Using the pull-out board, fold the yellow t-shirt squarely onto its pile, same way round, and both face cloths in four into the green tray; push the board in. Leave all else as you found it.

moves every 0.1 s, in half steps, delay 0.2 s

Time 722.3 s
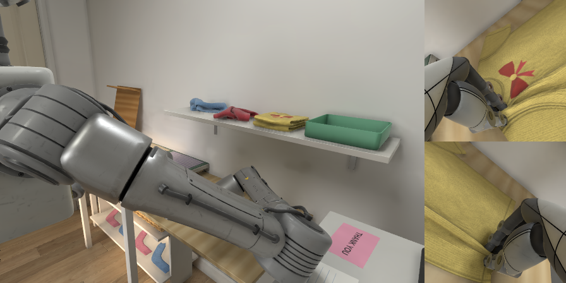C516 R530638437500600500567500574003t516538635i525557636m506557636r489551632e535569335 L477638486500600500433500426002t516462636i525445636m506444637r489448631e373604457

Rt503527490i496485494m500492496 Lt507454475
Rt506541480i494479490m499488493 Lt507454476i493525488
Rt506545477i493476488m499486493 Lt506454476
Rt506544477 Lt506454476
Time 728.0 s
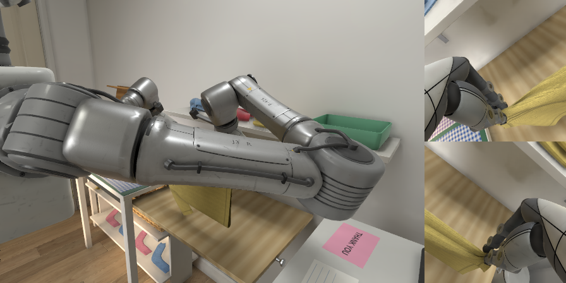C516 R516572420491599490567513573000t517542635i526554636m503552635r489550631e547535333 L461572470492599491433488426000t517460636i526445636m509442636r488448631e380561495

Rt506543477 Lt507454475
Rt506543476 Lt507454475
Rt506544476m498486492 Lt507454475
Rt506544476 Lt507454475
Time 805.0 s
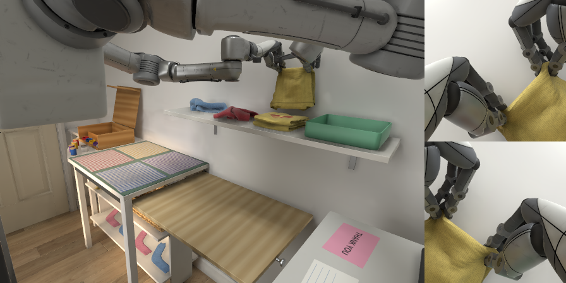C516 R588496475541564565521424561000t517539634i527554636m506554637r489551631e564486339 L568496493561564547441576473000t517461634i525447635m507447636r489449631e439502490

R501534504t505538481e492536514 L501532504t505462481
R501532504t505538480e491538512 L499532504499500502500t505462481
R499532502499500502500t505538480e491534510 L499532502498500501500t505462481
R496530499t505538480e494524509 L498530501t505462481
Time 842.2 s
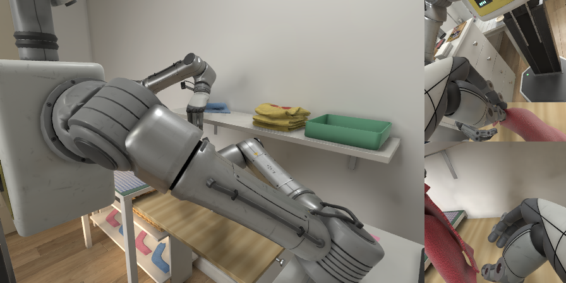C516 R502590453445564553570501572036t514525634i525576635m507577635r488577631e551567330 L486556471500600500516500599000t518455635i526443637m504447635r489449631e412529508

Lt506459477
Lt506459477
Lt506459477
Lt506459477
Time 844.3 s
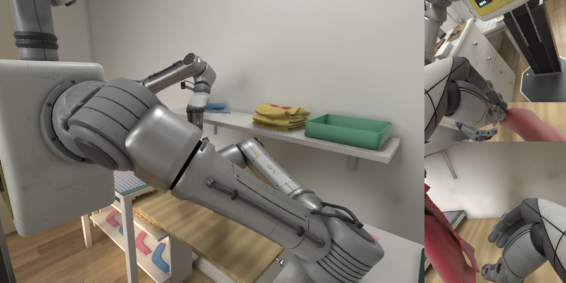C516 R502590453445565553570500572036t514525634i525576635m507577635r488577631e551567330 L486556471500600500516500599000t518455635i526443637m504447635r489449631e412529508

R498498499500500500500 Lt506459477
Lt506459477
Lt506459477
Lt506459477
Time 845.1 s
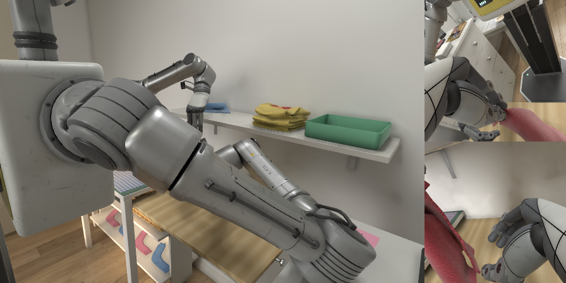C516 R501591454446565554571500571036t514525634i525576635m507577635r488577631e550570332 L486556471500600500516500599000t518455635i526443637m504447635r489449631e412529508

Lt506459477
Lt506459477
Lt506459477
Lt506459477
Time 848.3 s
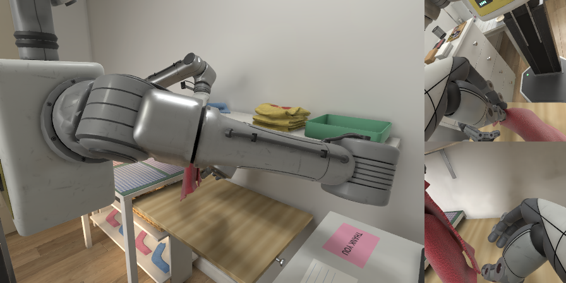C516 R501591454446565554571500571036t514525634i525576635m507577635r488577631e562538343 L486556471500600500516500599000t518455635i526443637m504447635r489449631e412528508

L505490489t506459477
L505488487t506459477
L508486486t506459477
L508484484t506459477
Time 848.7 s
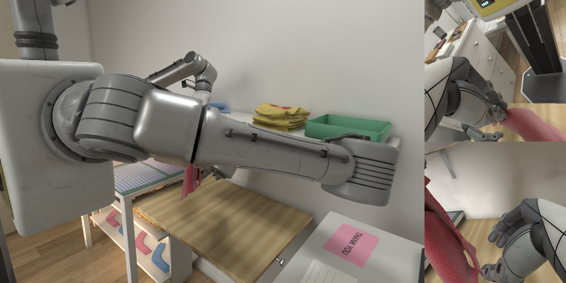C516 R501591454446565554571500571036t514525634i525576635m507577635r488577631e562538343 L487555469500600500516500599000t518455635i526443637m504447635r489449631e413528508

L508484484t506459477
L508484484t506459477
L510484484t506459477
L511482482t506459477
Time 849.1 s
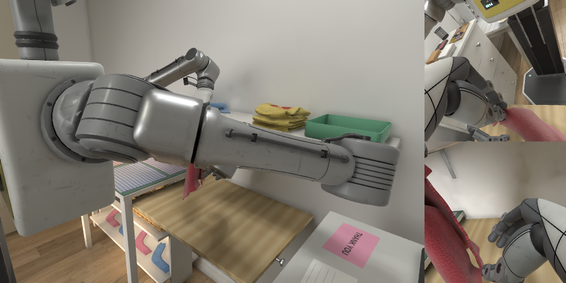C516 R501591454446565554571500571036t514525634i525576635m507577635r488577631e562538343 L489552466500600500516500599000t518455635i526443637m504447635r489449631e416526507

L511482482t506459477
L509482482t506459477
L508484484t506459477
L508484484t506459477
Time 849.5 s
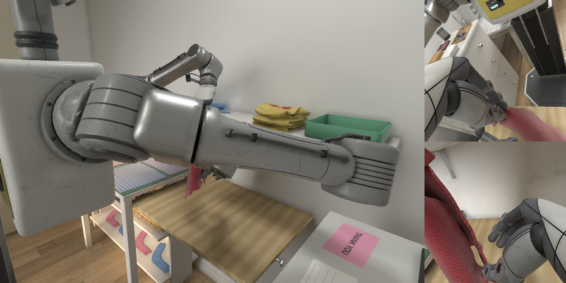C516 R501591454446565554571500571036t514525634i525576635m507577635r488577631e562538343 L492548463500600500516500599000t518455635i526443637m504447635r489449631e420524506

L508484486t506459477
L505486487t506459477
L505488489t506459477
L505490489t506459477
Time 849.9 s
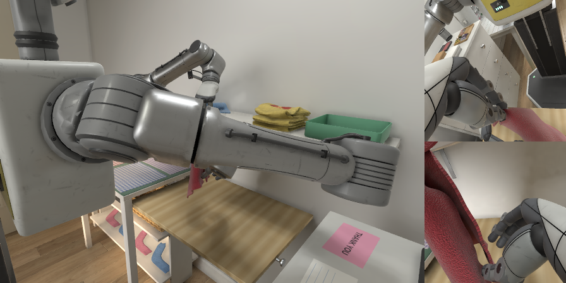C516 R501591454446565554571500571036t514525634i525576635m507577635r488577631e562538343 L494545460500600500516500599000t518455635i526443637m504447635r489449631e423523505

L503492490t506459477
L500494494t506459477
L499496496t506459477
L499496498t506459477
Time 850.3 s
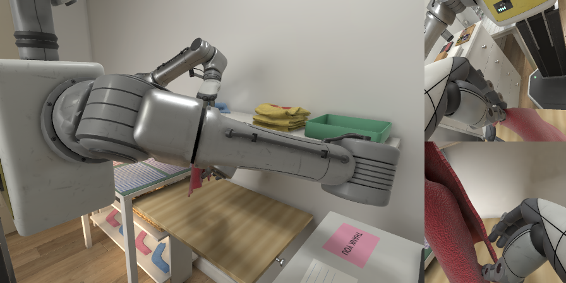C516 R501591454446565554571500571036t514525634i525576635m507577635r488577631e562538343 L495544458500600500516500599000t518455635i526443637m504447635r489449631e425522504

Lt506459477
Lt506459477
Lt506459477
Lt506459477
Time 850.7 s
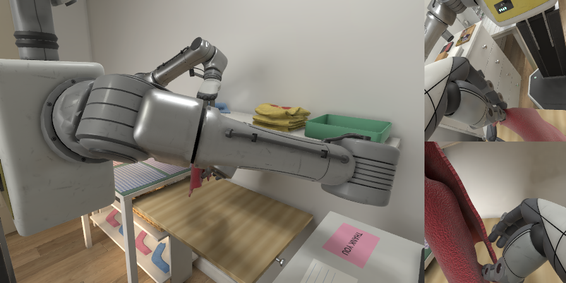C516 R501591454446565554571500571036t514525634i525576635m507577635r488577631e562538343 L496544458500600500516500599000t518455635i526443637m504447635r489449631e425521504

Lt506459477
Lt506459477
Lt506459477
Lt506459477
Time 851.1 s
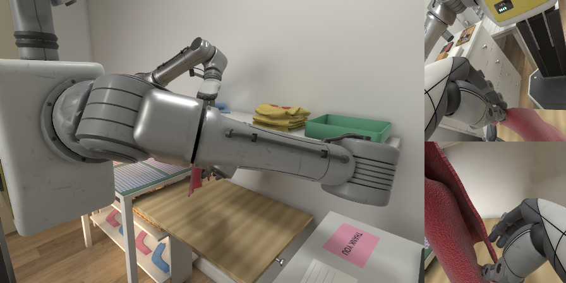C516 R501591454446565554571500571036t514525634i525576635m507577635r488577631e562538343 L495544458500600500516500599000t518455635i526443637m504447635r489449631e425521504

Lt506459477
Rt501504500i500498500m500498500r500498500 Lt506459477
Rt501507500i500496500m500495500r500495500 Lt506459477
Ri500496500m500495500r500495500 Lt506459477
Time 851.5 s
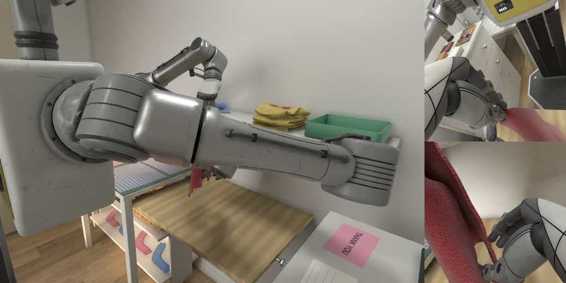C516 R501591454446565554571500571035t514525634i525576635m507576635r488577631e562538343 L495544458500600500516500599000t518455635i526443637m504447635r489449631e425521504

Rt501505500i500495500m500495500r500495500 Lt506459477
Rt501504500i500496500m500495500r500495500 Lt506459477
Rt501504500i500495500m500495500r500495500 Lt506459477
Rt501504500i500495500m500495500r500495500 Lt506459477
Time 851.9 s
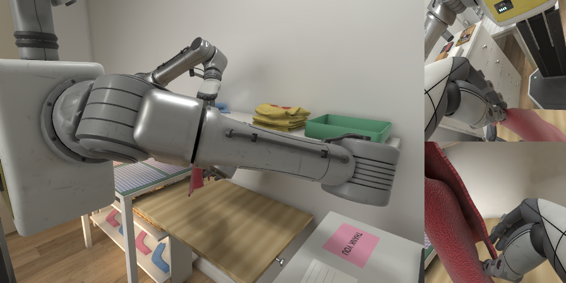C516 R501591454446565554571500571022t516533634i525571635m506570635r489571631e562538343 L495544458500600500516500599000t518455635i526443637m504447635r489449631e425521504

Rt501504500i500495500m500495500r500495500 Lt506459477
Rt501504500i500495500m500495500r500495500 Lt506459477
Rt501504500i500495500m500495500r500495500 Lt506459477
Rt501504500i500495500m500494500r500495500 Lt506459477
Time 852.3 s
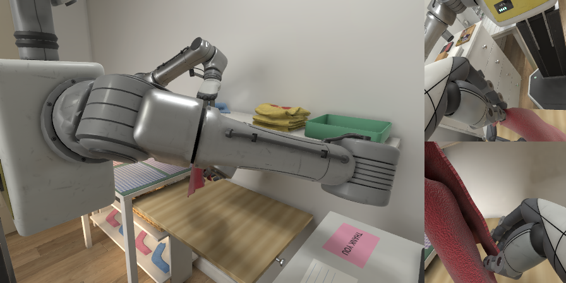C516 R501591454446565554571500571010t516538634i525564635m506563636r489564631e562538343 L495544458500600500516500599000t518455635i526443637m504447635r489449631e425521504

Rt501504500i500495500m500494500r500495500 Lt506459477
Rt501504500i500494500m500494500r500494500 Lt506459477
Rt501506500i499493500m500493499r500494500 Lt506459477
Rt501503499i499492498r500495500 Lt506459477
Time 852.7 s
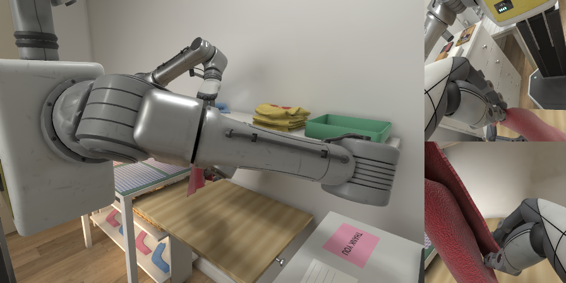C516 R501591454446565554571500571003t517540635i526559636m507558636r489558632e562538343 L495544458500600500516500599000t518455635i526443637m504447635r489449631e425521504

Rt502514496i498491497m499494497 Lt506459477
Rt504531488i496485494m499488494 Lt506459477
Rt506545478i494479489m499484491 Lt506459477
Rt507547476i494477489m498483491 Lt506459477
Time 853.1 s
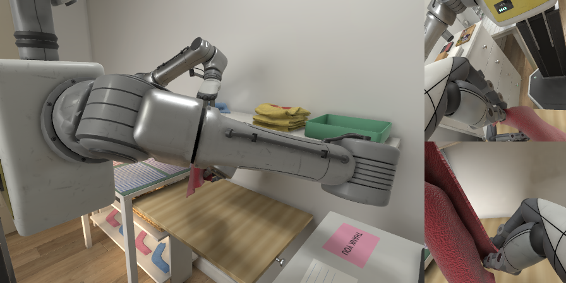C516 R501591454446565554571500571001t516538636i525553635m507556637r489552632e562538343 L495544458500600500516500599000t518455635i526443637m504447635r489449631e425521504

Rt507546476 Lt506459477
Rt506542477 Lt506459477
Rt506542477i493476488 Lt506459477
Rt506542477 Lt506459477
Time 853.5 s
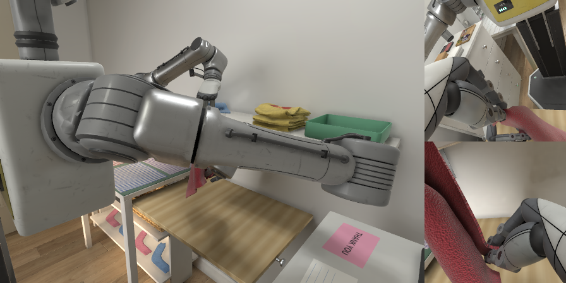C516 R501591454446565554571500571000t517544635i526555636m508553636r489552632e562538343 L495544458500600500516500599000t518455635i526443637m504447635r489449631e425521504

Rt506542477 Lt506459477
Rt506542477 Lt506459477
Rt506542477 Lt506459477
Rt506542477 Lt506459477
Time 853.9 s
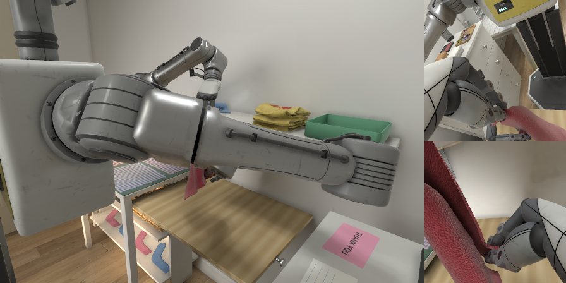C516 R501591454446565554571500571000t517544635i526555636m508553636r489552632e562538343 L495544458500600500516500599000t518455635i526443637m504447635r489449631e425521504

Rt506542477 Lt506459477
Rt506542477 Lt506459477
Rt506542477 Lt506459477
Rt506542477 Lt506459477
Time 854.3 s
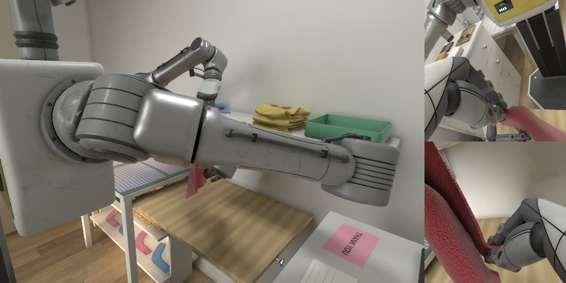C516 R501591454446565554571500571000t517544635i526555636m508554636r489552632e562538343 L495544458500600500516500599000t518455635i526443637m504447635r489449631e425521504

Rt506542477 Lt506459477
Rt506542477 Lt506459477
Rt506542477 Lt506459477
Rt506542477 Lt506459477
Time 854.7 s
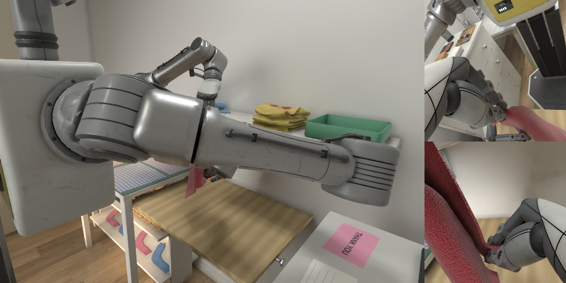C516 R501591454446565554571500571000t517544635i526555636m508554636r489552632e562538343 L495544458500600500516500599000t518455635i526443637m504447635r489449631e425521504

Rt506542477 Lt506459477
Rt506542477 Lt506459477
Rt506542477 Lt506459477
Rt506542477 Lt506459477
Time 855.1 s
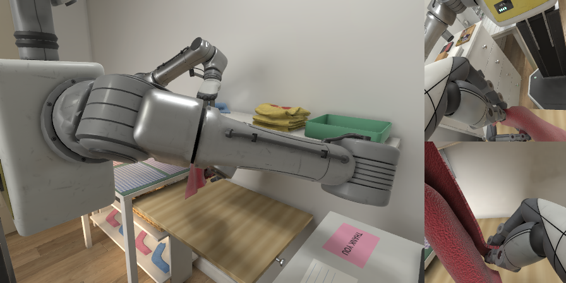C516 R501591454446565554571500571000t517544635i526555636m508554636r489552632e562538343 L495544458500600500516500599000t518455635i526443637m504447635r489449631e425521504

Rt506542477 Lt506459477
Rt506542477 Lt506459477
R501498496499500498500t506542477 L496500501t506459477
R504498493497498495500t506542477 L491502504500496500500t506459477
R507498489495498495500t506542477 L488502507500494500500t506459477
R508496486494498492500t506542477 L485504509500494500500t506459477
